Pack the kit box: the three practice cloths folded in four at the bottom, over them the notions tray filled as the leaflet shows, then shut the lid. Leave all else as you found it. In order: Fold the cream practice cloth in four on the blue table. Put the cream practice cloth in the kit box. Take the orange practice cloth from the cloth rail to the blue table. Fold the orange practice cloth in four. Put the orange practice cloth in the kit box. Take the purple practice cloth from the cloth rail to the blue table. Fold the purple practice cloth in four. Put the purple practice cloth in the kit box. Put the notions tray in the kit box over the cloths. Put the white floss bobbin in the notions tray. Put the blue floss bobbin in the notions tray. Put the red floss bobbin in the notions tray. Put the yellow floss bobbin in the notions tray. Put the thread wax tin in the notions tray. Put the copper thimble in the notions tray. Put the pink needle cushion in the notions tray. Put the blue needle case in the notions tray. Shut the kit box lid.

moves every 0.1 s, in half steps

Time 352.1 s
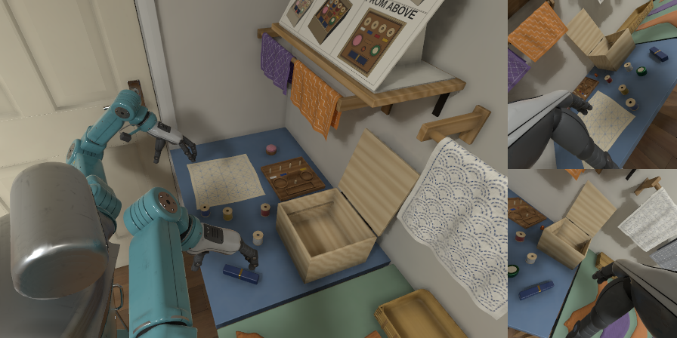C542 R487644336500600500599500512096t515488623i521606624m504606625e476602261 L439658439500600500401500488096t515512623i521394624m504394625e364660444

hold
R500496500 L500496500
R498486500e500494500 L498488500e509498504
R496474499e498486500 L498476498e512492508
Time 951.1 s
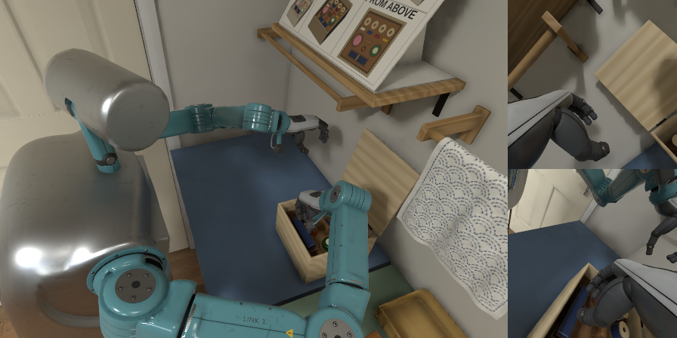C542 R539665382496600500466499594029t515522625i521567625m504565626e531629293 L548634430542589519419546465045t515484624i522423625m504423625e459632460

Rt500505500i500495500m500494500
Rt500505500i500495500m500494500
Rt500506500i500495500m500494500
Rt500506500i500495500m500494500
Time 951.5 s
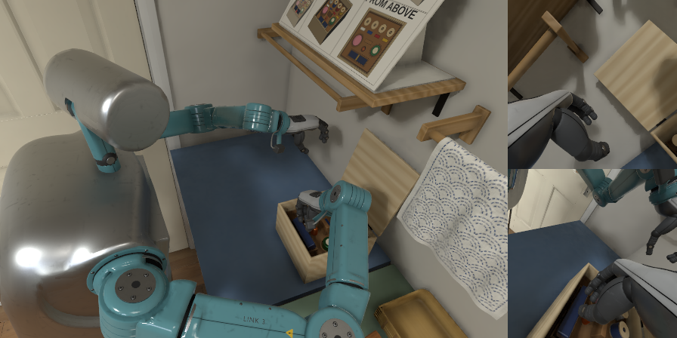C542 R539665382496600500466499594015t515528625i521561626m504557626e531629293 L548634430542589519419546465045t515484624i522423625m504423625e459632460

Rt500506500i500494500m500494500
Rt500506500i500494500
Rt500506500i500494500
Rt500499500i500505500m500509500
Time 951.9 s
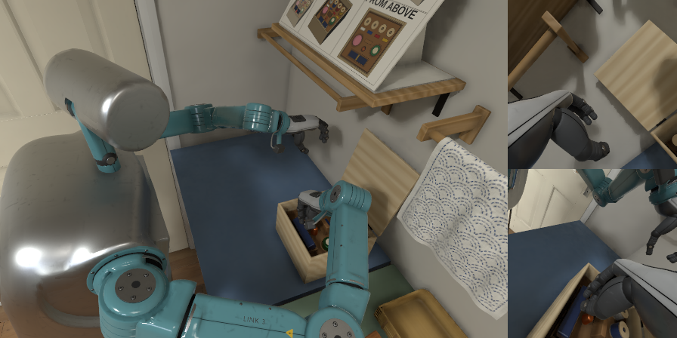C542 R539665382496600500466499594002t516536625i521554626m504551626e531629293 L548634430542589519419546465045t515484624i522423625m504423625e459632460

R500502500t500492500i500513500m500514500
R500504500t499500500i500503500m500505500
R500504500t500497500i500504500m500504500
R500504500m500502499
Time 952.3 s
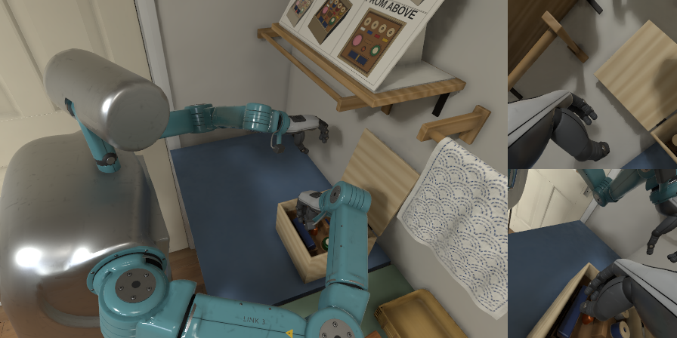C542 R539666382496600500466499594013t515533625i521561626m504561626e531629293 L548634430542589519419546465045t515484624i522423625m504423625e459632460

R500504500t500491499i500509499m500509499
R500504502500500498500t500499500i500501500m500501500
R500504502t500495500i500505500m500505501
R500504500m500503500
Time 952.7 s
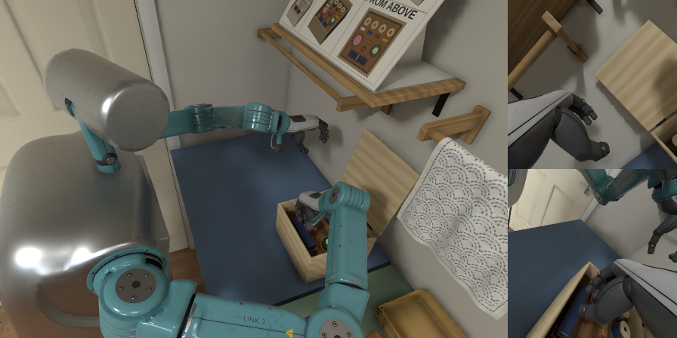C542 R539667382497600500466500594023t515528625i521566626m504566625e531629293 L548634430542589519419546465045t515484624i522423625m504423625e459632460

R500504500t500491500i500509500m500509500
R500504500t500498500i500501500m500501500
R500504500t500495500i500505500m500505500
R500504500502500498500t500498500i500502500m500502500
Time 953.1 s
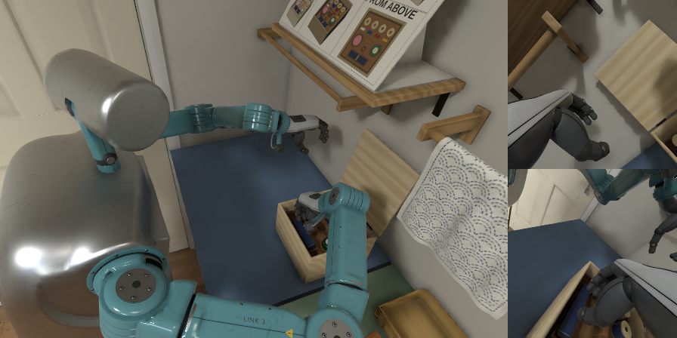C542 R539668382497600500466500594035t515522625i521572626m504572625e531630293 L548634430542589519419546465045t515484624i522423625m504423625e459632460

R500504500t500492500i500508500m500508500
R500504502t500498500i500502500m500502500
R500504502t500494500i500506500m500505500
R500504500t500498500i500502500m500502500
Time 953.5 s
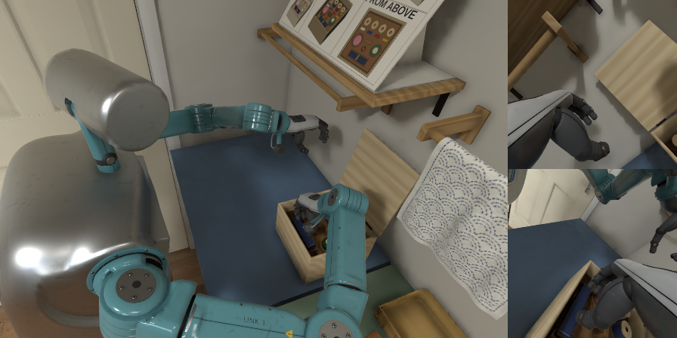C542 R539668382498600500466499594046t515517625i521577626m504577626e531630293 L548634430542589519419546465045t515484624i522423625m504423625e459632460

R500504500500500498500t500493500i500507500m500507500
R500504500t500489500i500511500m500511500
Rt500484500i500515500m500515500
R500504500t500482500i500516500m500517500
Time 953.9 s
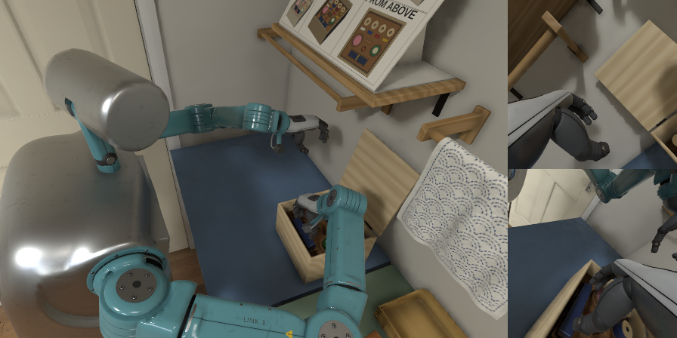C542 R539669382499600500466500594070t515505625i521590626m504590626e531630293 L548634430542589519419546465045t515484624i522423625m504423625e459632460

R500504500t500483498i500513499m500517499
R500504502t500483495i500516495m500517496
R500504502500500498500t500488495i500512495m500512496
hold
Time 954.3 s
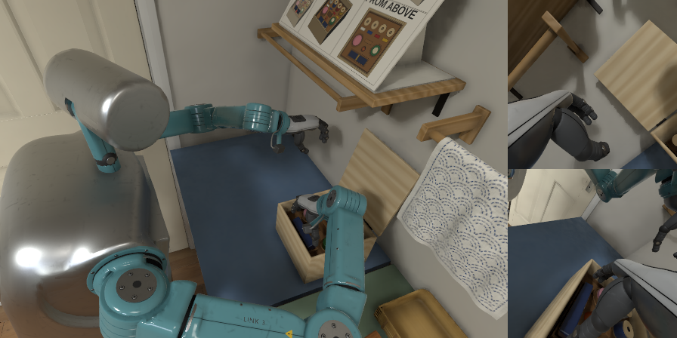C542 R539670382500600500466500594096t515484621i521610622m504611623e531631293 L548634430542589519419546465045t515484624i522423625m504423625e459632460

hold
hold
R500500500
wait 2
R500504500
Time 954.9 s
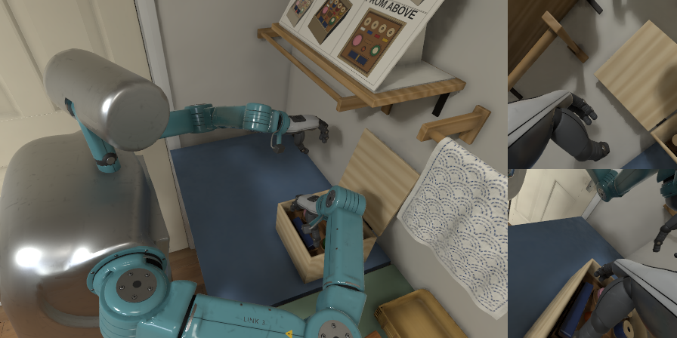C542 R539670382500600500466500594096t515481619i521613621m504613622e531631293 L548634430542589519419546465045t515484624i522423625m504423625e459632460

R500508500500498500500
R500512500
R500512500
R500512500
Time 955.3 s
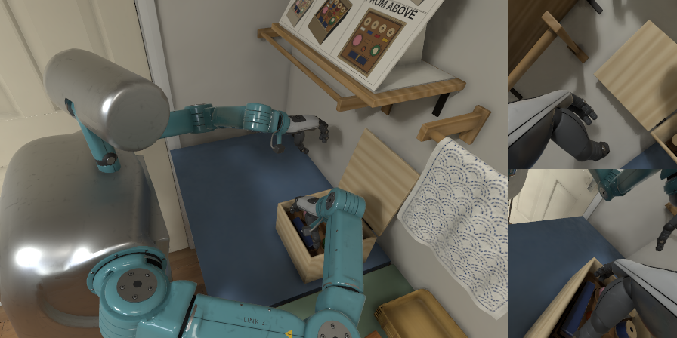C542 R539672382500600500465500594096t515481619i521613621m504613622e531632293 L548634430542589519419546465045t515484624i522423625m504423625e459632460

R500512500
R500512500
R500512500
R500512500
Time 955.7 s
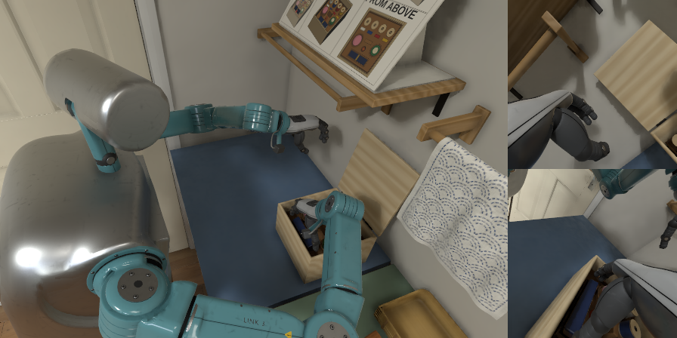C542 R539675382500600500466500594096t515481619i521613621m504613622e530633293 L548634430542589519419546465045t515484624i522423625m504423625e459632460

R500512500
R500510500
R500508500
R500508500
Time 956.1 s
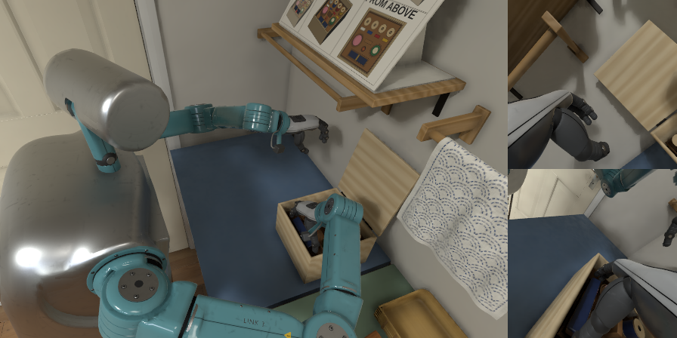C542 R539677382500600500465500594096t515481619i521613621m504613622e530634293 L548634430542589519419546465045t515484624i522423625m504423625e459632460

R500506500
R500504500
hold
hold
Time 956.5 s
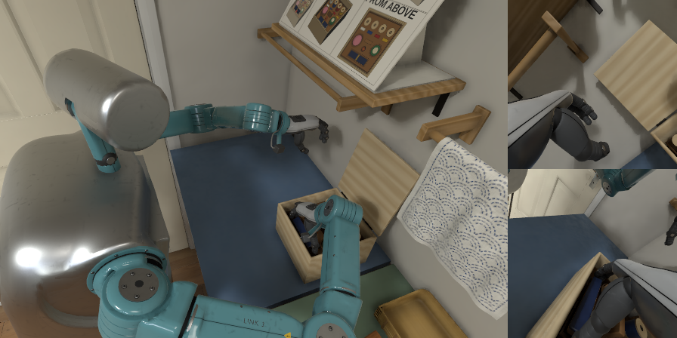C542 R539678382500600500465500594096t515481619i521613621m504613622e530635293 L548634430542589519419546465045t515484624i522423625m504423625e459632460

hold
Rt501503501i500497501m500499500
Rt501505502i500495502m500498500
Rt500502501i500497501m500498501
Rm500500501
Rt500504501i500498501m500499500
Rt500505501i500497501m500498500
Rt500499499i500502499m500499500
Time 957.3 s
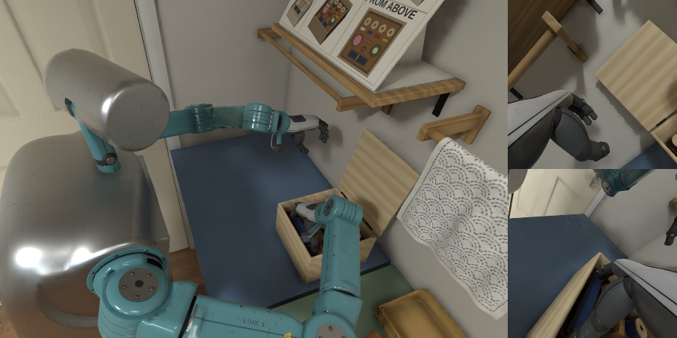C542 R539678382500600500466500594096t515487621i521607623m504610622e530635293 L548634430542589519419546465045t515484624i522423625m504423625e459632460

Rt500501501i500501500m500499501
Rt500502501i500499500m500499501
hold
Rt500498500i500501500m500499501
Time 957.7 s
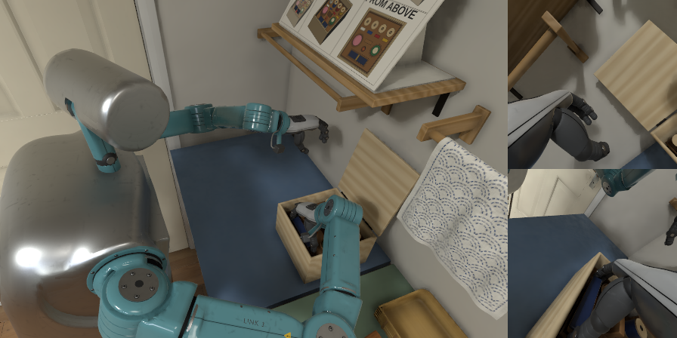C542 R539678382500600500466500594096t515486622i521609622m504609624e530635293 L548634430542589519419546465045t515484624i522423625m504423625e459632460

Rt500499500i500501500m500501500
Rt500503501i500497501m500499500
Rt500499500i500500501m500500501
Rt500499501i500500501m500499501
Rt500502501i500499500m500499500
Rt500506502i500496501
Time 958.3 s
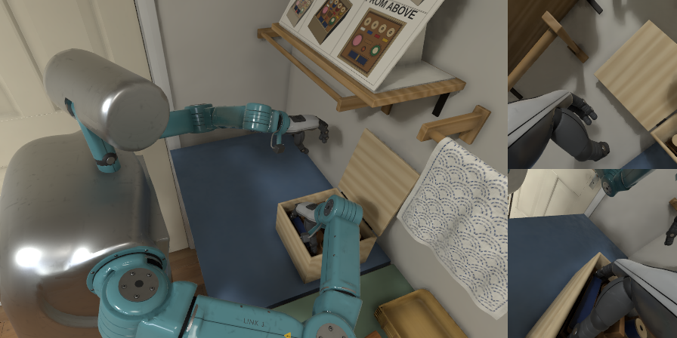C542 R539678382500600500466500594096t515485622i521609623m504608624e530635293 L548634430542589519419546465045t515484624i522423625m504423625e459632460

hold
Rt500510503i500495502m500497501
R500502500500500500500
R500502500
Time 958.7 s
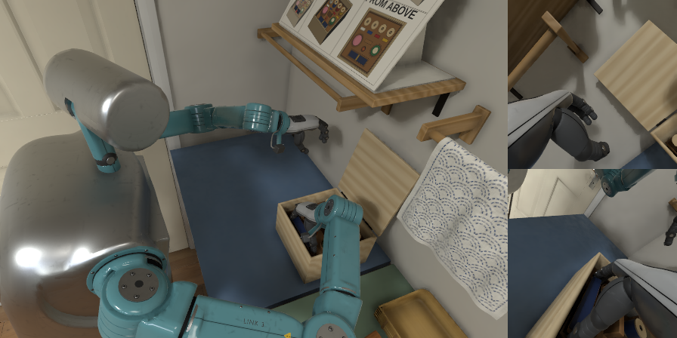C542 R539678382500600500466500594096t515487623i521608623m504606625e530635293 L548634430542589519419546465045t515484624i522423625m504423625e459632460

hold
hold
R500502500
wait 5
R500490500
R500476500
R500460498
R498450498t501505502m500497501
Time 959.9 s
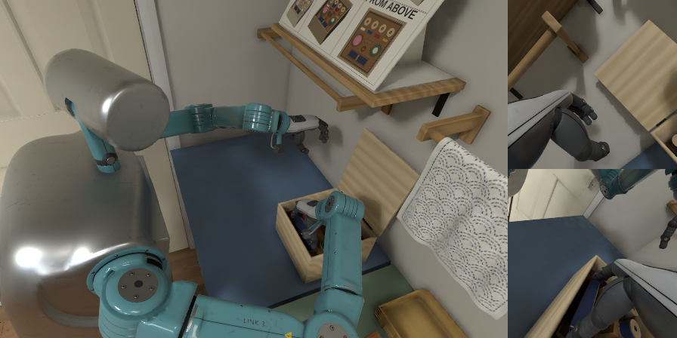C542 R539673382500600500465500594096t515491624i521604625m504607625e530633293 L548634430542589519419546465045t515484624i522423625m504423625e459632460

R498446498502502498500t500503501m500495501
R493450497502504498500t500505501i500496501m500492501e505470493
R479458496503506493500t500506501m500496500
R462468494502510491500t500505501i500496501m500498500
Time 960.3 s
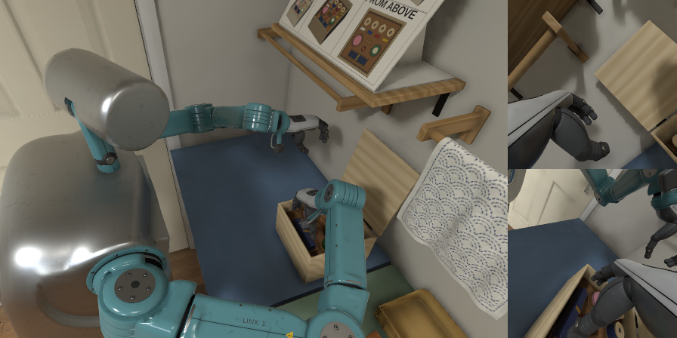C542 R537663382503600501468500595089t515496625i521600626m504601625e531627291 L548634430542589519419546465045t515484624i522423625m504423625e459632460

R462484494502510491500t500501499i500497499m500496500
Rt500499500i499500500m500499500
R496500501t500496499i500503499
Rt500499500i500501500m500499500
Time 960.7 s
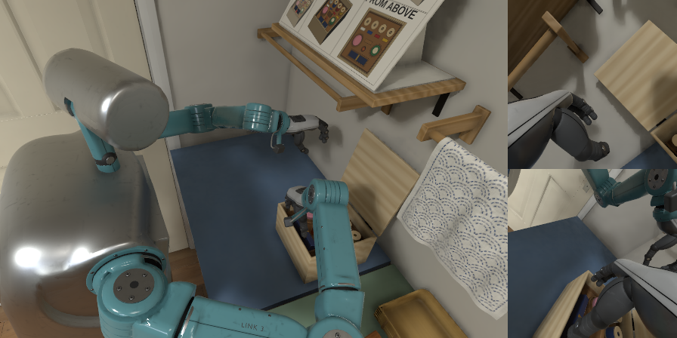C542 R533661381507600502472500596088t515496625i521599626m504599625e531626288 L548634430542589519419546465045t515484624i522423625m504423625e459632460

Rt500504500i500496500m500498500
Rt500507501i500495501m500497500
Rt500498499i500501500m500501500
Rt508500501i501508498m500503500
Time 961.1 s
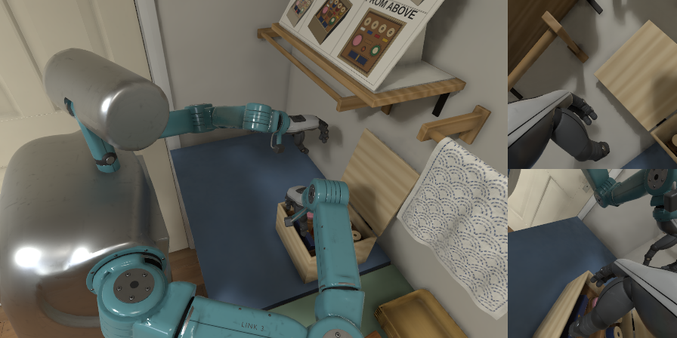C542 R533661381507600502472500596082t515500625i521596626m504597625e531626288 L548634430542589519419546465045t515484624i522423625m504423625e459632460

Rt538523498i502519493m500514499
Rt556554483i503530485m500533493
Rt545577463i504534478m500542485
Rt506580453i504528478m500537480
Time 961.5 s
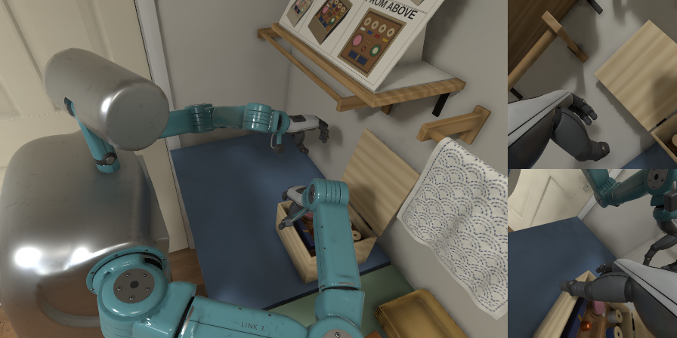C542 R533661381507600502472500596067t573547610i524628611m504631619e531626288 L548634430542589519419546465045t515484624i522423625m504423625e459632460

Rt487554465m500518488
Rt486525483i501505495m501508492
Rt490507497i498496504m501500500
Rt495492507i492471523m499475514
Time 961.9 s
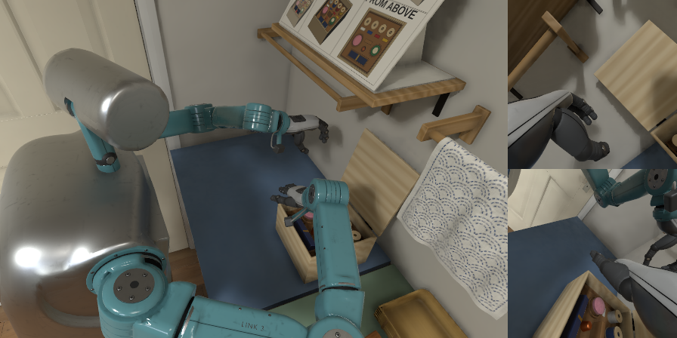C542 R533661381507600502472500596031t562600575i526642599m505650605e531626288 L548634430542589519419546465045t515484624i522423625m504423625e459632460

Rt489477513i490439529m499422514
Rt480464510i493424520m501402477
Rt469457498i498440505m503429456
Rt475467493m502473462
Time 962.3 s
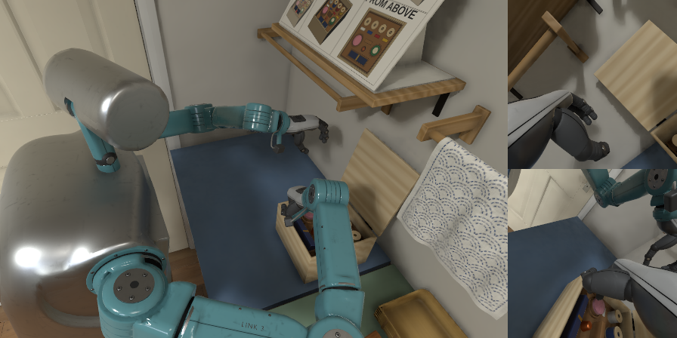C542 R533661381507600502472500596000t539566587i516561628m505549593e531626288 L548634430542589519419546465045t515484624i522423625m504423625e459632460

Rt484481494
Rt493492497i500496499m500498493
Rm500499495
Rt503502502i500505501m500500499
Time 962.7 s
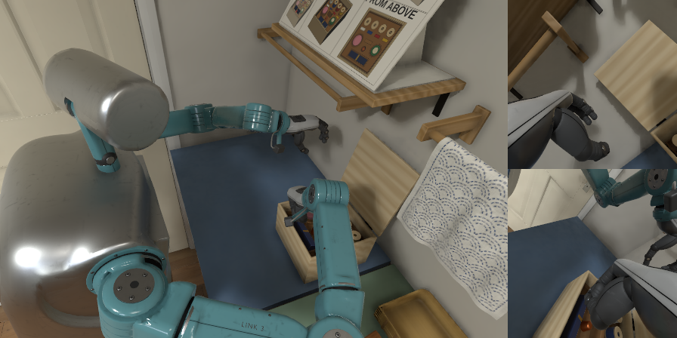C542 R533661381507600502472500596000t524546581i517551625m506543576e531626288 L548634430542589519419546465045t515484624i522423625m504423625e459632460

Rt514515507i497534503m499502518
Rt525530507i501566493m498537548
Rt528540499i508579473m498590537
Rt519541487i509557470m499604501
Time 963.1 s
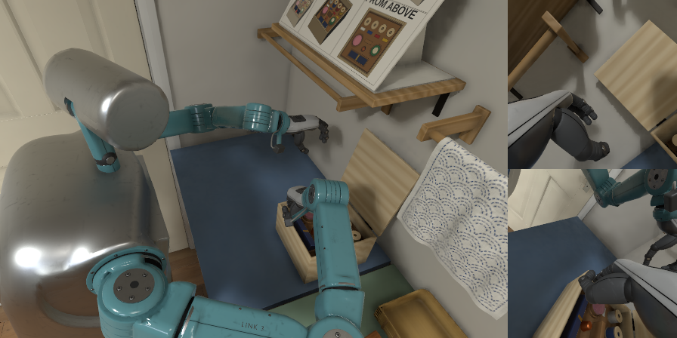C542 R533661381507600502472500596009t549574590i518613621m504582625e531626288 L548634430542589519419546465045t515484624i522423625m504423625e459632460

Rt507531482i509529477
Rt502515487i505512488
Rt499504496i503500499m501503497
Rt498494508i502495505m500465521
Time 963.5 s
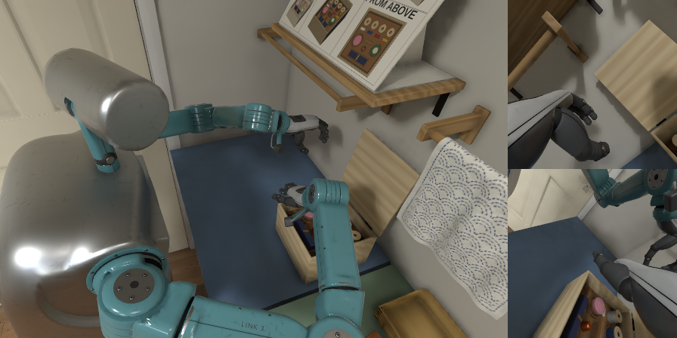C542 R533661381507600502472500596028t559603574i526639602m504652604e531626288 L548634430542589519419546465045t515484624i522423625m504423625e459632460

Rt492486516i503485512m501411513
Rt483481517i502478514m501396468
Rt478482514i502483510m501432439
Rt484490504i501491504
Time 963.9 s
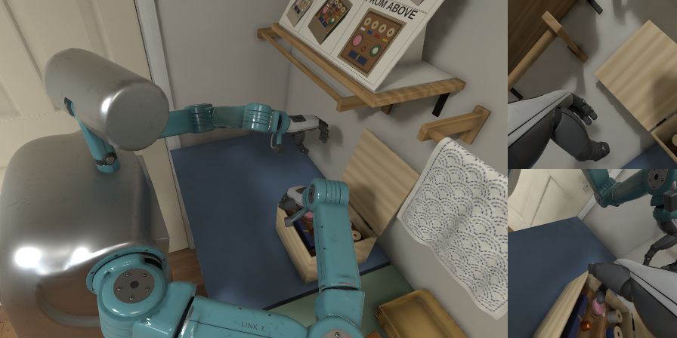C542 R533661381507600502472500596000t542584593i528614621m505541584e531626288 L548634430542589519419546465045t515484624i522423625m504423625e459632460

Rt491495501i501497501m500499481
Rt496497501i500499500m500501495
Rt500498501
R503500497496500501500t500499500i500503498m500500499
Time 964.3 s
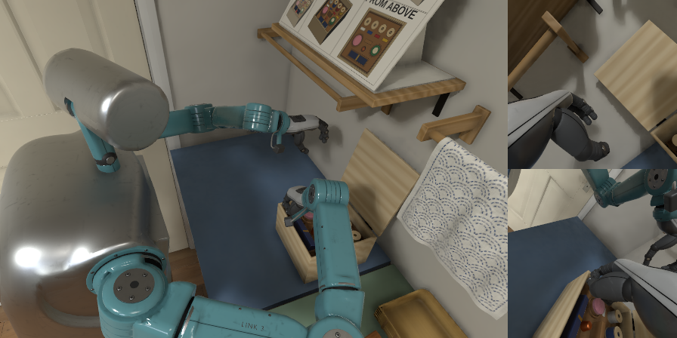C542 R533661381507600502472500596000t532579595i528607624m505541564e531626288 L548634430542589519419546465045t515484624i522423625m504423625e459632460

R511500494492498502500
R518498490489496504500
R524498487483494508500
R526500486481492508500
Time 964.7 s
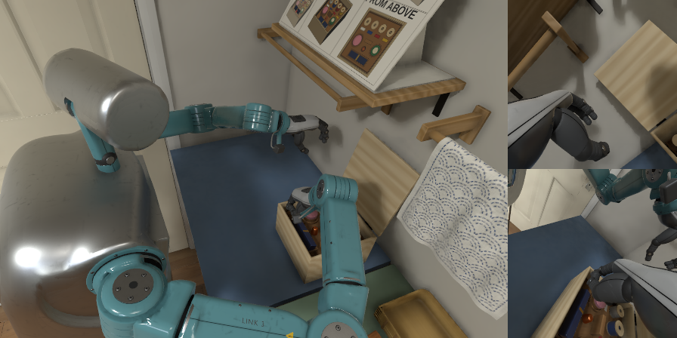C542 R536660379503600494470507595000t533578595i528606624m505540564e532625291 L548634430542589519419546465045t515484624i522423625m504423625e459632460

R525500484481492506500
R523500485481494506500
R521500483479494507500
R519502484479494507500
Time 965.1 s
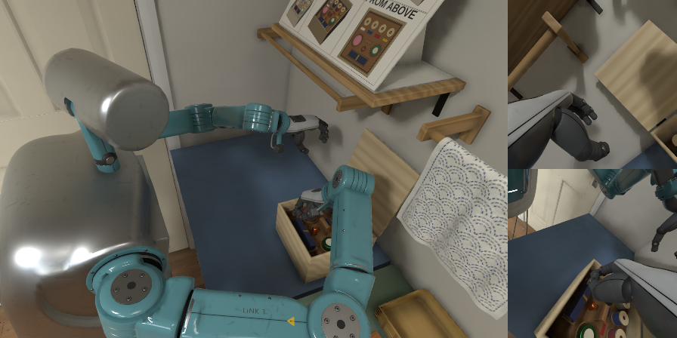C542 R541660375499598480464518592000t533578594i528606624m505540564e533622297 L548634430542589519419546465045t515484624i522423625m504423625e459632460

R521504481479496507500
R520508479479496507500
R516512480479496507500
R511520485483498506500
